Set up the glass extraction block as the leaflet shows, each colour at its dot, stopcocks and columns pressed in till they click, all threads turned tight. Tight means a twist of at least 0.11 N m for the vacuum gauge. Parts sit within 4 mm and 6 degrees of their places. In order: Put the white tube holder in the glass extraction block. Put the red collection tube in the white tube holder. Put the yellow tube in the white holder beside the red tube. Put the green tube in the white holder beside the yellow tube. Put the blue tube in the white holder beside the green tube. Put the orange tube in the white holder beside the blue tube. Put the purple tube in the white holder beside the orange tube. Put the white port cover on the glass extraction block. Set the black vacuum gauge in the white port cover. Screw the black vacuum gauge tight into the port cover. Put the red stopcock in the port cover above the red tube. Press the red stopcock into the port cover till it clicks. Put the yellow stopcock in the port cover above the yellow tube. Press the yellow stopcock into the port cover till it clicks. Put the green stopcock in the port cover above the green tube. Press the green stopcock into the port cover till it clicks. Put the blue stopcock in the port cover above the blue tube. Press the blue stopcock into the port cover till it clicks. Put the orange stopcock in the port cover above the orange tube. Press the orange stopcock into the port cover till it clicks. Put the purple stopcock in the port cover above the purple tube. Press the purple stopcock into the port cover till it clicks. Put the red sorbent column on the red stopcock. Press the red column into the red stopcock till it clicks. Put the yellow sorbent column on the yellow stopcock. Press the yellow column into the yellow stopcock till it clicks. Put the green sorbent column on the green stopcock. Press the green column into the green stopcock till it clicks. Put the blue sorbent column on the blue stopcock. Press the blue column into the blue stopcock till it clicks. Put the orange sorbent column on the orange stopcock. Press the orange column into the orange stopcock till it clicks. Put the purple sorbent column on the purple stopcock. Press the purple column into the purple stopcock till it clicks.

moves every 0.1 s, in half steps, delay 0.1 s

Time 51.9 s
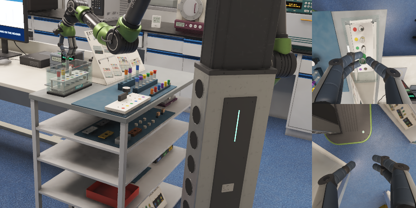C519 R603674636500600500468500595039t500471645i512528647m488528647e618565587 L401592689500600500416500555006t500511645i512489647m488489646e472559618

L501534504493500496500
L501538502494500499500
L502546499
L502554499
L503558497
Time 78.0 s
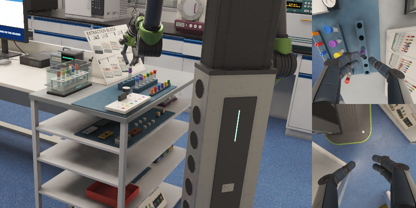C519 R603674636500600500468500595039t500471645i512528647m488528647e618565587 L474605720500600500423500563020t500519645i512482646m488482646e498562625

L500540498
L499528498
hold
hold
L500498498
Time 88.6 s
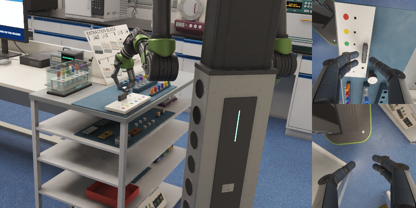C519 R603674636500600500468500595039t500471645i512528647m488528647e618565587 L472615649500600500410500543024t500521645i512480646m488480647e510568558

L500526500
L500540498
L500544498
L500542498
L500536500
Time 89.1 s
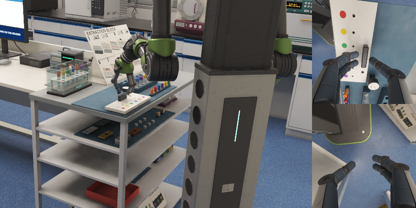C519 R603674636500600500468500595039t500471645i512528647m488528647e618565587 L472622649500600500410500543024t500521645i512480646m488480647e510568558

L500524500
hold
hold
hold
Lt500496500i500504500m500505499
Lm500506499
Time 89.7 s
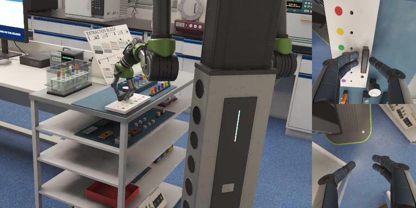C519 R603674636500600500468500595039t500471645i512528647m488528647e618565587 L472626649500600500410500543024t500521645i512480646m488480647e510568558

Lt500496500i500504500
Lt500496500i500504500m500505500
Lt500495500i500504500m500504500
Lt500501500i500504500m500504500
L500500498t500501500i500504500m500502500
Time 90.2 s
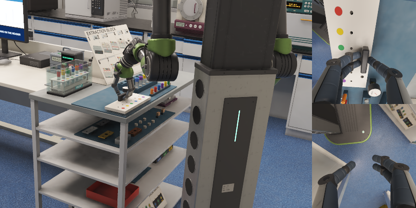C519 R603674636500600500468500595039t500471645i512528647m488528647e618565587 L472626649500600500410500543012t500515646i512486646m488487647e510568558

Li500505500m500499500
Lt500494498i500503499m500504499
Lt500483492i500510495m500512495
Lt500473486i500518491m500520491
Lt500472484i500520489m500521489
L500494500498500500500t500474486i500520490
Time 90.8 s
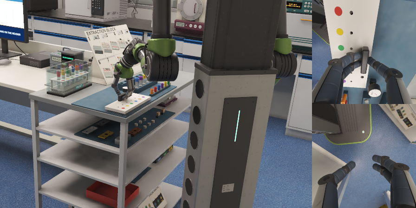C519 R603674636500600500468500595039t500471645i512528647m488528647e618565587 L472626649500600500410500543008t500514644i512489646m488489646e510568558

L500478500496500493500
L498458500492500483500m500521490
L498446501491500479500
L498442501489502477500
L498456501t500476488i500522489m500523488
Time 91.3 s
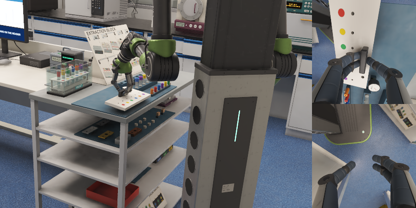C519 R603674636500600500468500595039t500471645i512528647m488528647e618565587 L472620649509600496410510543008t500512643i512488646m488488647e511569561

hold
L500490500499500498500
hold
hold
L493486504
L481474512
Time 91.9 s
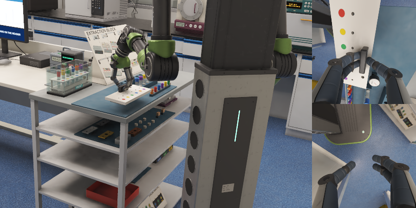C519 R603674636500600500468500595039t500471645i512528647m488528647e618565587 L472616649514599493411515543007t500512643i512488646m488488647e510569565

L463460524500498498500
L446456534t500477489i500523488m500524488
L427452545499498498500
L411450556
L399448565
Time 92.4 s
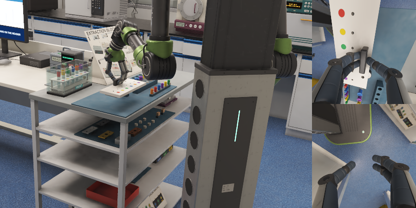C519 R603674636500600500468500595039t500471645i512528647m488528647e618565587 L464609654515599494411516542008t500512643i512488646m488488647e508571575

L392448569500498498500
L387450570
L385452572500498498500
L385456570
L385458572500498500500
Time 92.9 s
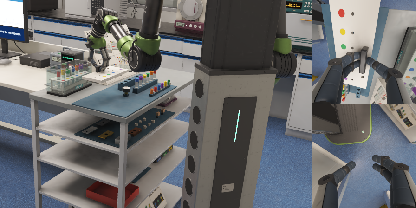C519 R603674636500600500468500595039t500471645i512528647m488528647e618565587 L441599669516598493411518541008t500512643i512488646m488488647e493570598

L385462572500498500500
L385464572500496500500
L387470570
L394476566500498498500t500478490m500524487
L407488559
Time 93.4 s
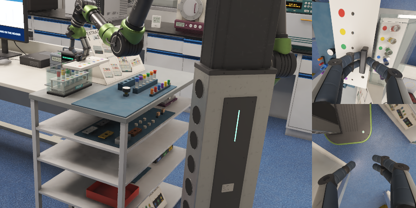C519 R603674636500600500468500595039t500471645i512528647m488528647e618565587 L416592685518598493410519539008t500512643i512488646m488488647e474560618

L424498549
L446510534
L466518520
L485514511
hold
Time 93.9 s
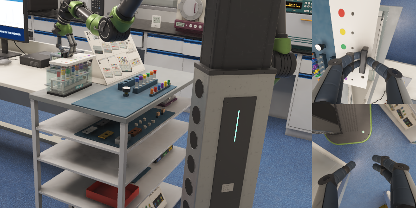C519 R603674636500600500468500595039t500471645i512528647m488528647e618565587 L399592695519598493410520539008t500513644i512488646m488488647e462549628

L502498500
L504498499500498500500
Li500524487m500525486
L502496499
hold
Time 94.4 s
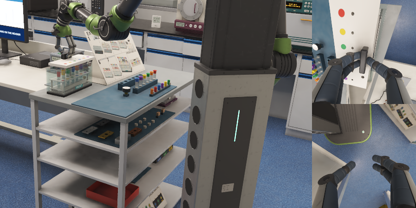C519 R603674636500600500468500595039t500471645i512528647m488528647e618565587 L399594695518598493410519539008t500513644i512488646m488488647e462548629

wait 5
L505494497
Lt500479490
hold
hold
hold
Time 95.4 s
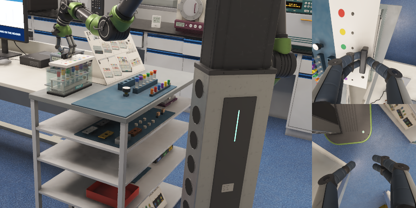C519 R603674636500600500468500595039t500471645i512528647m488528647e618565587 L399594695518598493410520538008t500513644i512488646m488488646e462548629

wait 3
L491498502
L482502506501502502500
L479506509
L483508508
L491510504t500480491i500524486
L496510499
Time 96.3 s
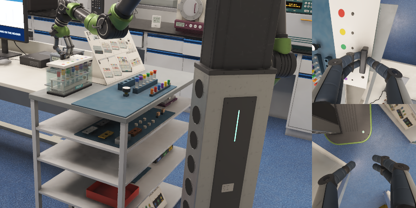C519 R603674636500600500468500595039t500471645i512528647m488528647e618565587 L396595697517598494410519539008t500513644i512488646m488488646e460547630

L500510498
L503510497
L502508499
L502502499
hold
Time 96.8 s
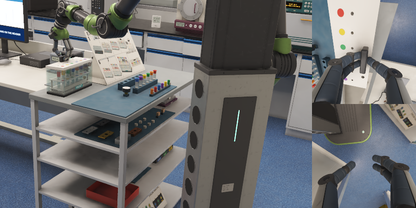C519 R603674636500600500468500595039t500471645i512528647m488528647e618565587 L395598697517598494410518539008t500513644i512488646m488489646e460546630

hold
L502488499500500500500
L503478497
L507470496
L514470493
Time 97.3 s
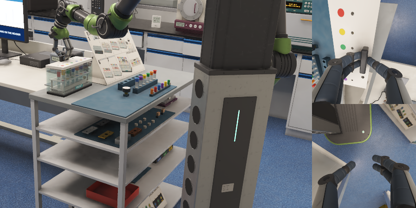C519 R603674636500600500468500595039t500471645i512528647m488528647e618565587 L395597697517598494410518539008t500513644i512488646m488488646e460546630

L523478489
L526484488
L521492489
L512492495
hold
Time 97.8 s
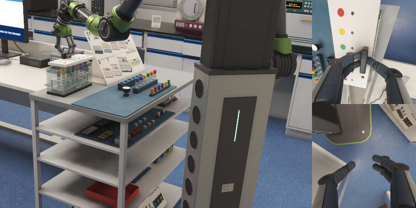C519 R603674636500600500468500595039t500471645i512528647m488528647e618565587 L399593695517598494410518539008t500513644i512489646m488488646e463549628

hold
Lt500480491i500524486m500525485
hold
hold
L502496499
hold
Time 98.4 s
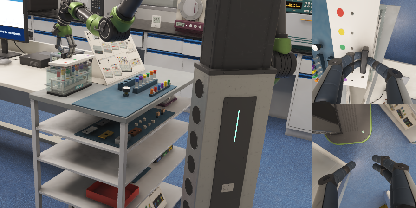C519 R603674636500600500468500595039t500471645i512528647m488528647e618565587 L399593695517598494410518539008t500514644i512489646m488489646e463549628

hold
L493500502501500504500
L484504504504500509500
L482508506504500509500
L484510504504500509500
L491510502
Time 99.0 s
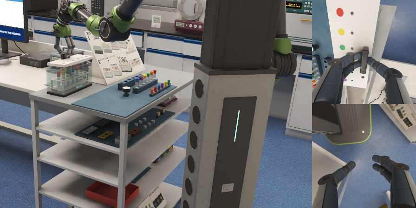C519 R603674636500600500468500595039t500471645i512528647m488528647e618565587 L397594696513599495409514539008t500514644i512489646m488489646e463549628

L496512499
L500512498
L502512499
hold
hold
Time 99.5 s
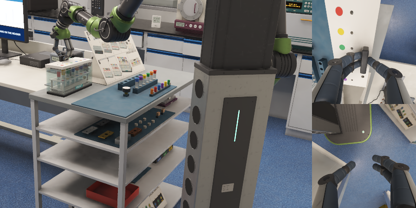C519 R603674636500600500468500595039t500471645i512528647m488528647e618565587 L395597696511599496409511539008t500514644i512489645m488489646e463549628

hold
hold
L502494499
L504484499
L509478496
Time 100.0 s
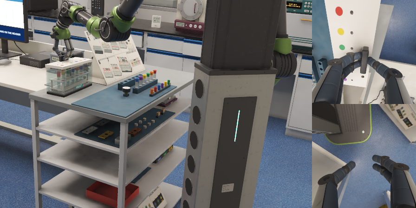C519 R603674636500600500468500595039t500471645i512528647m488528647e618565587 L395597696510599496409511539008t500514644i512489645m488489646e463549628

L514472493
L524476487
L526482488
L521490491
hold
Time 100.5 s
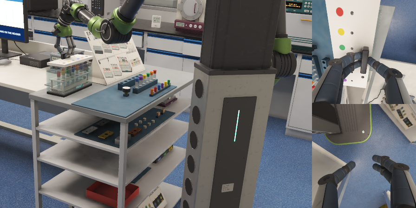C519 R603674636500600500468500595039t500471645i512528647m488528647e618565587 L398594695511599496409511540008t500514644i512489645m488489645e465551627

hold
hold
hold
hold
L503494497
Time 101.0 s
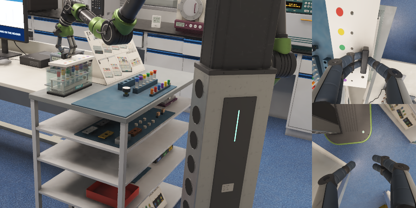C519 R603674636500600500468500595039t500471645i512528647m488528647e618565587 L399594695511599496409511540008t500514644i512489645m488489645e466552626

hold
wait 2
L495500503501500502500
L488502505503500505500
L483504508505500505500
L482504508505500505500
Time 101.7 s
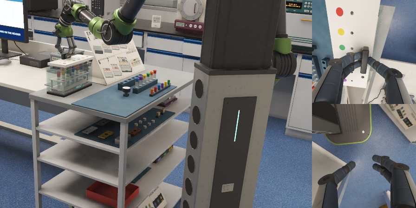C519 R603674636500600500468500595039t500471645i512528647m488528647e618565587 L398594696509600497409509540008t500514644i512489645m488489645e466552626

L488502505
hold
hold
hold
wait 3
L502500499
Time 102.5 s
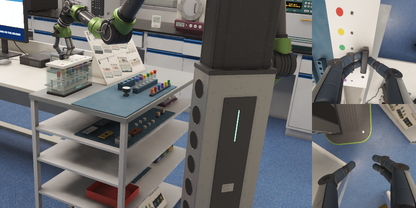C519 R603674636500600500468500595039t500471645i512528647m488528647e618565587 L396595697507600499409507540008t500514644i512489645m488489645e465551627

L502506499
L502508499
L501508496
L501508496
L501508496500498500500
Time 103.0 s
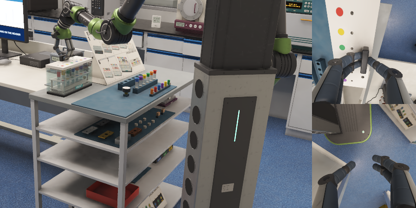C519 R603674636500600500468500595039t500471645i512528647m488528647e618565587 L395597697507600499409507540008t500514644i512489645m488489645e465551626

L502506499
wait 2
Lt500484494i500518491m500519491
Lt500494498i500506497m500507497
L503496497t500501500i500499500m500499500
L503492497t500502500i500498500m500498500
L503476497t500503500i500497500m500497500
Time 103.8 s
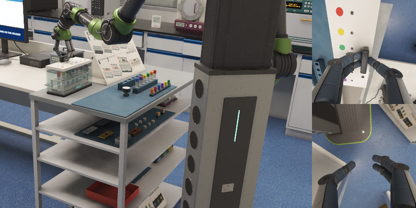C519 R603674636500600500468500595039t500471645i512528647m488528647e618565587 L395598697507600499408507539010t500515645i512488646m488488646e465552626

L505458497t500503500i500496500m500496500
L520442495500496502500t500513500i500487500m500486500
L542440490500492502500t500516501i500483501m500483501
L575458480500486502500t500512501
L600480474500480502500t500505500m500492500
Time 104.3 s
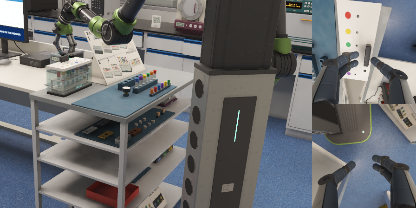C519 R603674636500600500468500595039t500471645i512528647m488528647e618565587 L398590696506600499407506537034t500528645i512477646m488476646e466552626

L619508468498478501500i500496500
L624524468497476503500m500498500
L624536468499476504500t500501500
L621544469499474504500
L621548469500476502500
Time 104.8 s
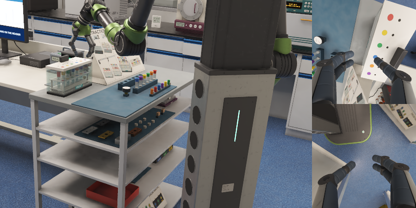C519 R603674636500600500468500595039t500471645i512528647m488528647e618565587 L421591690504600499403504522047t500533645i512468646m488468647e481562618

L619552468498476501500
L618554468500476502500
L615556469500476502500
L615556469500476502500
L613558471500478502500
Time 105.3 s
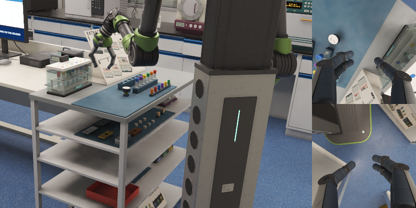C519 R603674636500600500468500595039t500471645i512528647m488528647e618565587 L444601684502600500400502506048t500533646i512468646m488468647e494568606

L611558470500478502500
L604556473500480500500
L584548476500482500500
L563538481500488500500
L536522489500492500500
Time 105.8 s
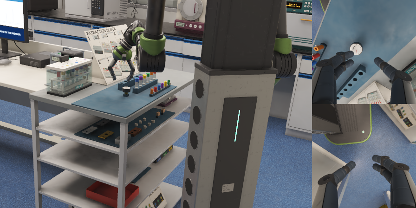C519 R603674636500600500468500595039t500471645i512528647m488528647e618565587 L469614678500600500401500488048t500533646i512468646m488468647e501570596

hold
hold
hold
hold
hold
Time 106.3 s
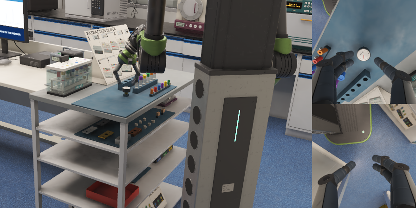C519 R603674636500600500468500595039t500471645i512528647m488528647e618565587 L473617677500600500401500485048t500533646i512468646m488468647e502571595

hold
L498500500
hold
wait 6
L501516496
L503534497
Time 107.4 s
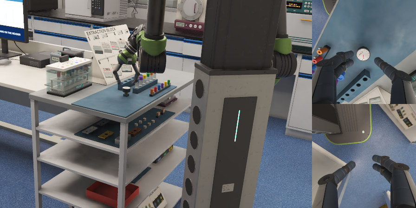C519 R603674636500600500468500595039t500471645i512528647m488528647e618565587 L473617677500600500401500485048t500533646i512468646m488468647e502571595

L503546497
L502544499
L500530498
hold
hold
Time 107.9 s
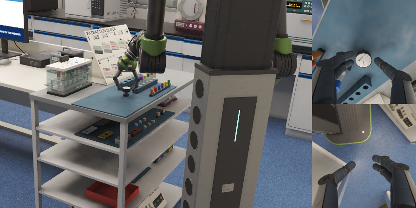C519 R603674636500600500468500595039t500471645i512528647m488528647e618565587 L473625677500600500401500485048t500533646i512468646m488468647e502571594

hold
Lt500496500i500504500m500504500
Lt500495500i500505500m500505500
Lt500495500m500505500
Lt500495500i500505500m500505500
Lt500495500i500505500m500505500
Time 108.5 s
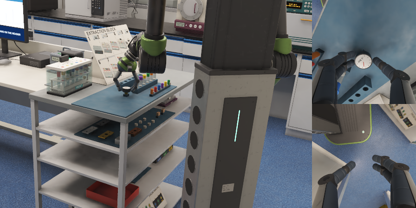C519 R603674636500600500468500595039t500471645i512528647m488528647e618565587 L473626677500600500401500485040t500529646i512472646m488472647e502571594

Lt500495500i500505500m500505500
Lt500499500i500501500m500501500
L500500498t500496498i500502499m500503499
Lt500491497i500505498m500506498
Lt500488496i500508498m500509497
L500496498i500508498
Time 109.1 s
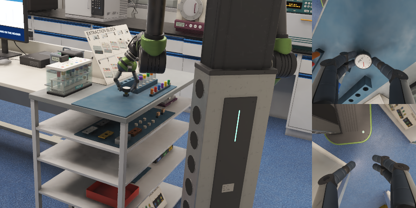C519 R603674636500600500468500595039t500471645i512528647m488528647e618565587 L473626677500600500401500485033t500525645i512475646m488475647e502571594

L500476498t500490497
L500454500i500508498m500509498
L494436500
L484430506
L460428519
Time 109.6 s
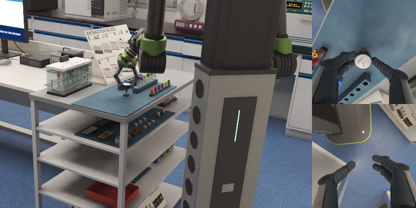C519 R603674636500600500468500595039t500471645i512528647m488528647e618565587 L473621677500600500401500485032t500524645i512476646m488475647e502571594

L434428533
L408428545500498500500
L394432551
L387436554
L387440556500498500500
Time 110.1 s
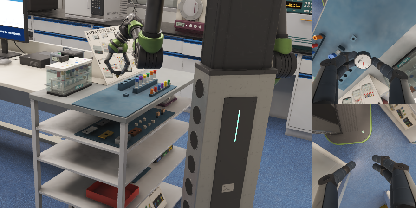C519 R603674636500600500468500595039t500471645i512528647m488528647e618565587 L459605684500600500401500484032t500524645i512476646m488475647e498568606

L385442555
L382446557
L382450557501498502500
L380454558501496502500
L380458558
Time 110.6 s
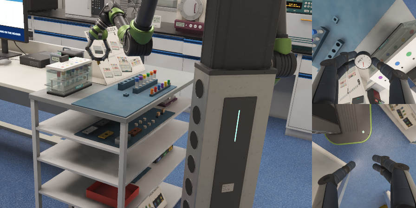C519 R603674636500600500468500595039t500471645i512528647m488528647e618565587 L434594697501600500401501483032t500524645i512476646m488475647e485560624

L378464560
L382478557501498502500
L392494553
L420514539502498500500
L448528526
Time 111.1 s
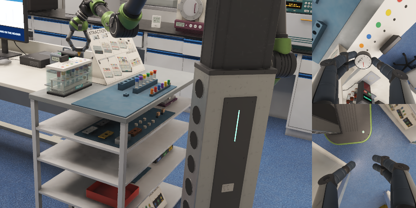C519 R603674636500600500468500595039t500471645i512528647m488528647e618565587 L409588709500600499402500481032t500524645i512476646m488475647e470545640

L477526511
hold
hold
hold
hold
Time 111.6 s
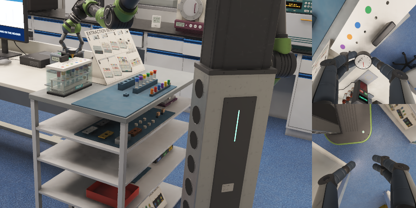C519 R603674636500600500468500595039t500471645i512528647m488528647e618565587 L401592713501600500402501481032t500524645i512476646m488475647e465539643

hold
hold
L502498499
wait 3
L503502497
L503506497
L503508497
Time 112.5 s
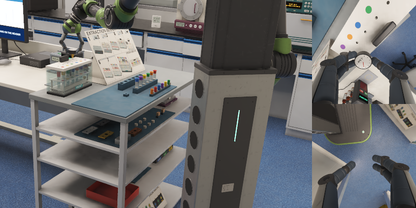C519 R603674636500600500468500595039t500471645i512528647m488528647e618565587 L402592713500600500402500481032t500524645i512476646m488475647e465539643

L502508499
L502508499
L502508499
L500506498
hold
